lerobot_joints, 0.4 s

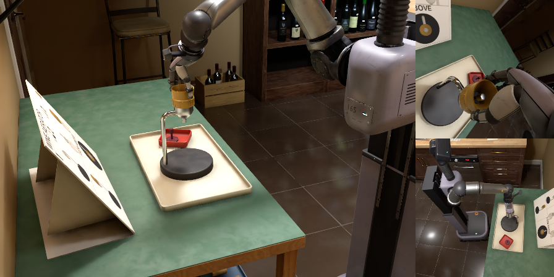R joints 158 18 8 97 -52 -72 111, 485 -274 227, 0 14 -99, 1 -99 -14, 50, tips 4 10 104, 20 71 105, 5 74 105, -11 67 102. Torso joints 769. Base. Camera 978 755 666, -43 -78 -45, -87 49 -3
{"j1.pos": 157.7, "j2.pos": 17.9, "j3.pos": 8.0, "j4.pos": 96.5, "j5.pos": -52.1, "j6.pos": -72.3, "j7.pos": 111.5, "grip.pos": 63, "thumb_x.pos": 4.1, "thumb_y.pos": 9.5, "thumb_z.pos": 103.6, "index_x.pos": 20.2, "index_y.pos": 71.4, "index_z.pos": 105.5, "middle_x.pos": 5.2, "middle_y.pos": 73.7, "middle_z.pos": 105.4, "ring_x.pos": -10.5, "ring_y.pos": 67.4, "ring_z.pos": 102.2, "t1.pos": 769.2, "forward.pos": 0.0, "left.pos": 0.0, "turn_left.pos": 0.0}

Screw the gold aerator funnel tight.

{"j1.pos": 157.9, "j2.pos": 17.9, "j3.pos": 7.9, "j4.pos": 96.1, "j5.pos": -51.2, "j6.pos": -73.4, "j7.pos": 111.5, "grip.pos": 68, "thumb_x.pos": 3.8, "thumb_y.pos": 6.1, "thumb_z.pos": 102.8, "index_x.pos": 20.8, "index_y.pos": 74.3, "index_z.pos": 105.5, "middle_x.pos": 5.4, "middle_y.pos": 76.7, "middle_z.pos": 105.5, "ring_x.pos": -10.7, "ring_y.pos": 71.1, "ring_z.pos": 102.1, "t1.pos": 769.2, "forward.pos": -0.2, "left.pos": 0.1, "turn_left.pos": 0.0}
